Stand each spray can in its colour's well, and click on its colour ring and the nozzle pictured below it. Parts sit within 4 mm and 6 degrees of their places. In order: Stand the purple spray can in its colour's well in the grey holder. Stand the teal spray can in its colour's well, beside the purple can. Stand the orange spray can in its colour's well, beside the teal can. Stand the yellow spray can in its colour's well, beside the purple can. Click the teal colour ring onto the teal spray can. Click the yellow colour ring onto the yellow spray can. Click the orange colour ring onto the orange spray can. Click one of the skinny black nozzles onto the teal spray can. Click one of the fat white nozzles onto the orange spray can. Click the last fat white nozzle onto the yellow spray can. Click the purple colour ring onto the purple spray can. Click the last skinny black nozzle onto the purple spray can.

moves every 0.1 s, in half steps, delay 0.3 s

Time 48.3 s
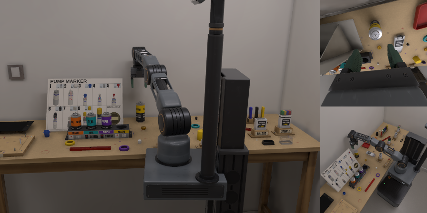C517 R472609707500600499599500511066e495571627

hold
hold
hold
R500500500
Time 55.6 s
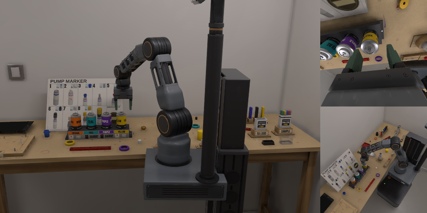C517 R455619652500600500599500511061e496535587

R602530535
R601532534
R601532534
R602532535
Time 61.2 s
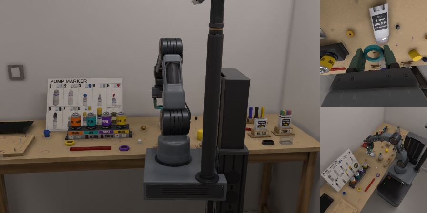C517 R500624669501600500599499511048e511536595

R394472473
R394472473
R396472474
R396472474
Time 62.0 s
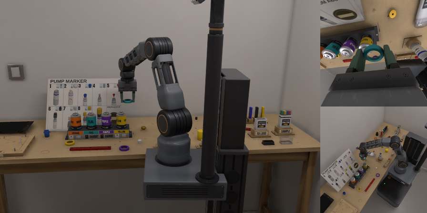C517 R454612657500600500599500511048e496536589

R397474472
R396478474
R399488474
R413516477
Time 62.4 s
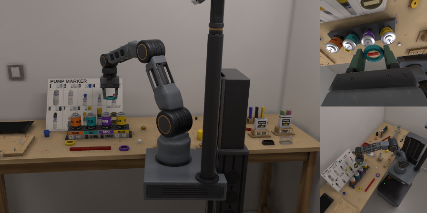C517 R434607652500600500599500511048e490538589

R435546482
R466558491
R487552497
R498530499
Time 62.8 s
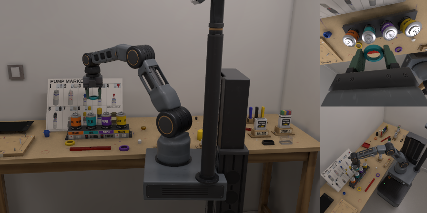C517 R415607647500600500599500511048e479544591

R500510500
R502500501500498500500
hold
hold
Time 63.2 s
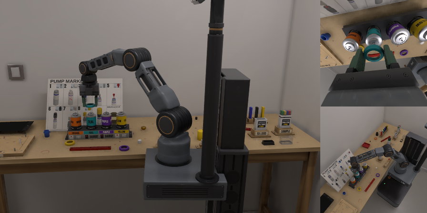C517 R412616646500600500599500511048e475547593

R502516501
R500534503
R500540503
R499534502
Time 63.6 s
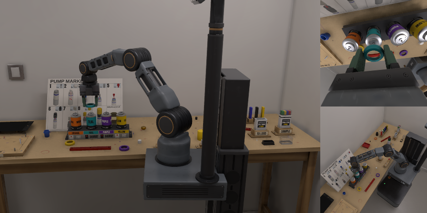C517 R412616646500600500599500512048e475547593

R500526500
R500520500
R500516500
R500516500
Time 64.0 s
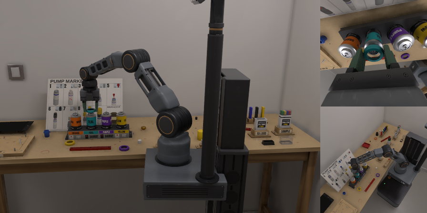C517 R412624646500600500599500512048e474549594

R500522500
R500526500
R500532500
R500540500
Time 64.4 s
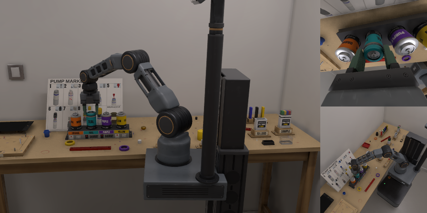C517 R412627646500600500599500512049e473550594

hold
hold
R501524498
R501512498
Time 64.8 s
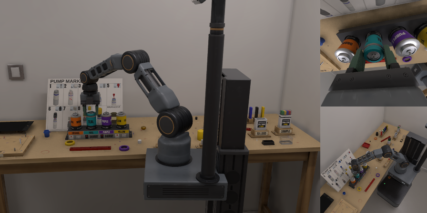C517 R412628646499600501599501512049e473550595

R501502498
R500494500
R500492500
hold
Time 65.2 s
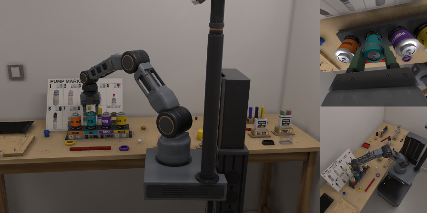C517 R412628646500600500599500512048e473550595

hold
hold
R500506500500500500510
R500510500
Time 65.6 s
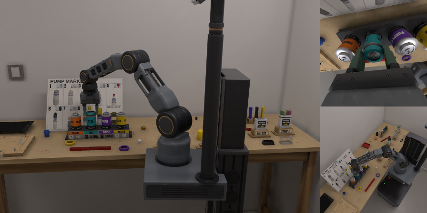C517 R412627646500600500599500512048e473550594

R500510500
hold
hold
R500498500
R501480498
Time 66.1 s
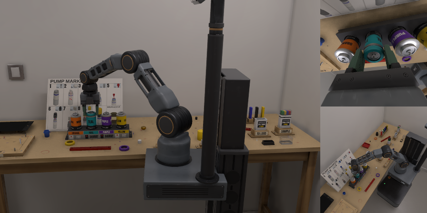C517 R412628646500600500599500512056e473550595

R501464498
R498472499
R498490499
hold
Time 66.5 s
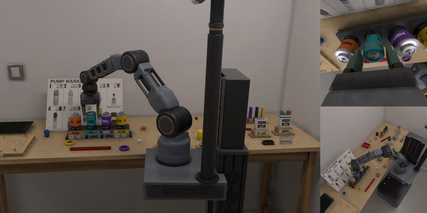C517 R412627646500600500599500512058e473550594

R500500500500500500480
hold
hold
hold
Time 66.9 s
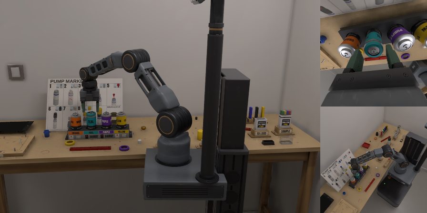C517 R412623646500600500599500512058e474549594

hold
hold
hold
R500508500
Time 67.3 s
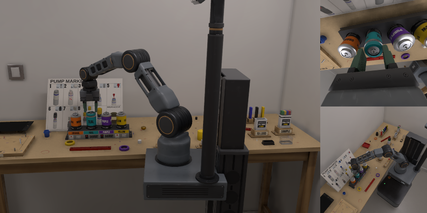C517 R412623646500600500599500512038e474549594

R500516500
R500522500
R500524500
R500536500
R500544500
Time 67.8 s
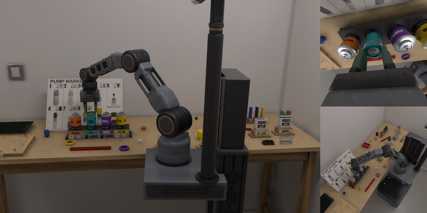C517 R412625646500600500599500512038e473549594

R500544500
R500540500
R500528500
R500514500
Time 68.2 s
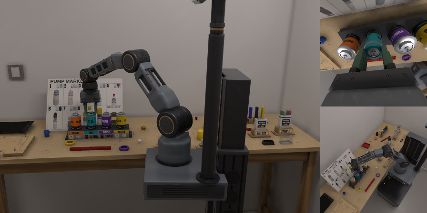C517 R412625646499600501599501512038e473549594

R500502500
R501494498500500500519
R501492498
hold
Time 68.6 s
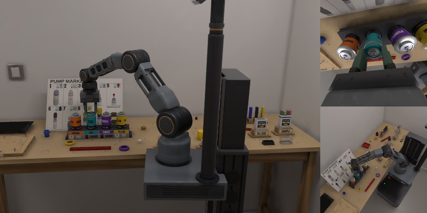C517 R412625646500600500599500512038e473549594

hold
hold
hold
R500502500
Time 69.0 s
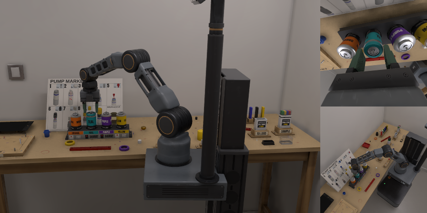C517 R412624646500600500599500512053e474549594

R499512502
R500520500500500500482
R500516500
hold
hold
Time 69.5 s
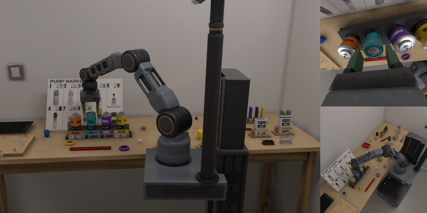C517 R412626646500600500599500512057e473549594

hold
hold
hold
R500498500
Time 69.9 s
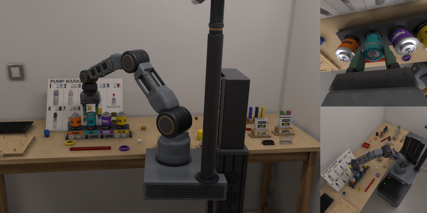C517 R412627646500600500599500512048e473549594

R500494500
hold
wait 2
R500502500500500500510
R500504500
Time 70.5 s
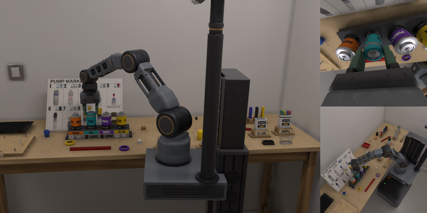C517 R412626646500600500599500512048e473549594

R500504500
hold
hold
hold
hold
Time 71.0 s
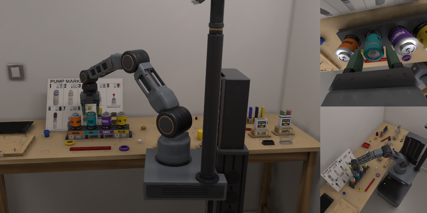C517 R412627646500600500599500512058e473549594

R498476499
R495452493
R480442477504500501500
R461450456507500501500
R444472438510500500500
R438498430512500501500
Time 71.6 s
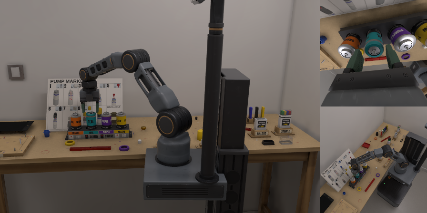C517 R412622646500600500599500512058e474548593

R436520429513500503500
R439536432514502501500
R451558446
R464578462503500500500
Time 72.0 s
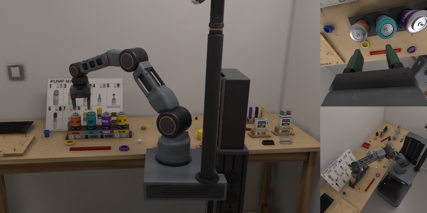C517 R401616634499600507599500512058e471547587

R480584480
R493578489
R498564496
R500550500
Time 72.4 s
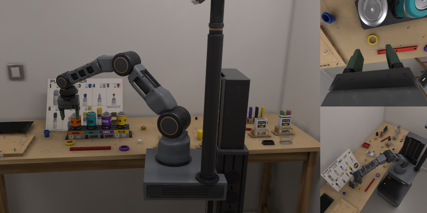C517 R391627623499599514599499511058e464551582

R500528500
hold
hold
R499518502502500501500
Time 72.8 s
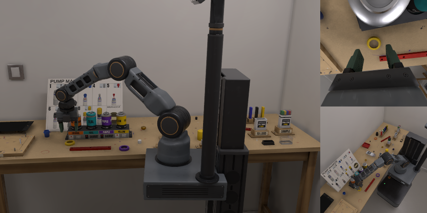C517 R389641621499599514599499511058e460555583

R499538502
R499552502
R497550500
R500544500
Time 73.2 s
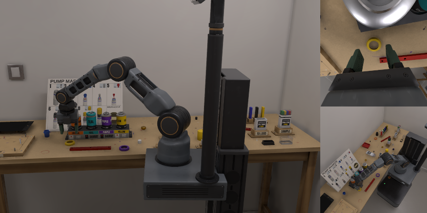C517 R389644621499599514599500511058e459556584

R500534500
R500520500
hold
R500500500
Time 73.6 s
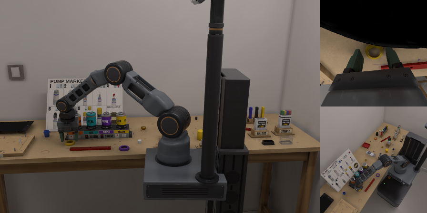C517 R389655621499599514599500511058e456561585

R501500498500500500482
hold
R500500500
hold
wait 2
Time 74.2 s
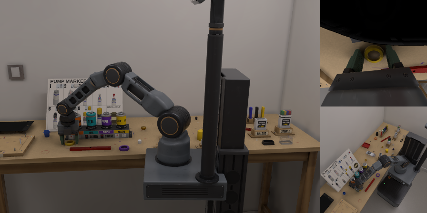C517 R389657621499599514599500511058e455562585

hold
hold
R500472500500500500490
R500442500
R504414501
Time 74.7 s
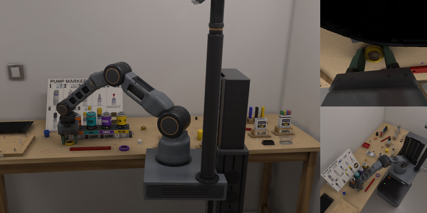C517 R389657621499599514599500511048e455562585

R508400503
R518394509
R529396515
R545406523
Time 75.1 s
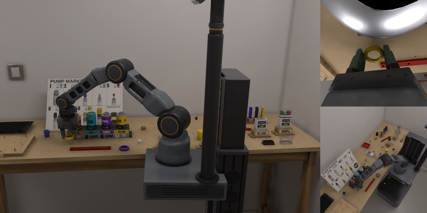C517 R389646621498599514599500511048e459557584

R562416531
R577432538
R586448543
R591466546
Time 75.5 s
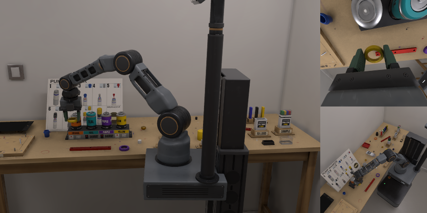C517 R395625624498599514599500511048e468547582

R597476548
R598484550
R600486551500500500500
R598488550
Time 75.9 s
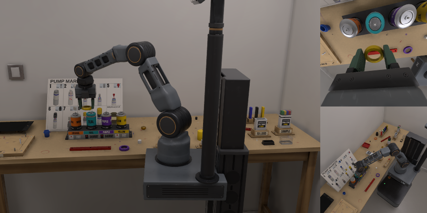C517 R413613633498599514599500511048e481539581

R598490550
R591498543
R579510539
R549526526
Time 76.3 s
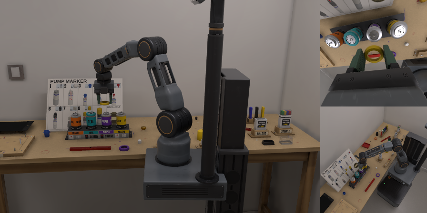C517 R434610643498599514599501511048e493534581

R523538513
R508530503
hold
hold
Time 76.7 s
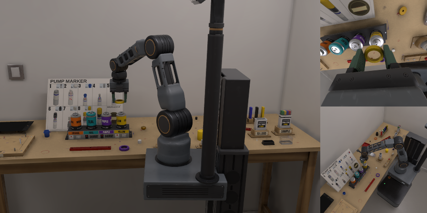C517 R450613651498599514599501511048e498533582

hold
R498516499
R500532497
R498538499
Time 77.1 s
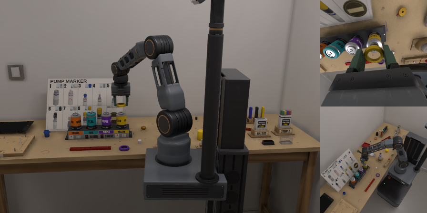C517 R451615652498599514599500511048e498533582

R500532500
R500526500
R500520500
R500516500
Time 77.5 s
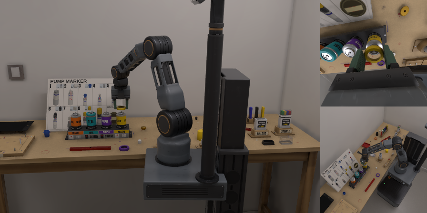C517 R451621651498599514599500511048e497533583

R500516500
R500518500
R500520500
R500526500
